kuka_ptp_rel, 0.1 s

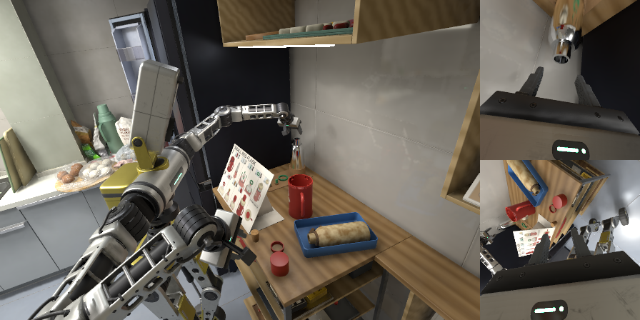R joints 109 87 -84 125 122 -77 -117, 343 -240 1167, 21 55 -81, -29 -76 -59, 42. L joints 115 62 -121 61 -111 67 -116, 549 630 1115, 32 56 -77, -87 50 0, 62. Torso joints 469. Base. Camera 453 -672 1630, -16 88 -46, 99 11 -12

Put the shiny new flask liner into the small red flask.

L: PTP_REL {A1 -0.71, A2 -0.20, A3 0.01, A4 -0.65, A5 0.17, A6 -0.70, A7 -0.06}
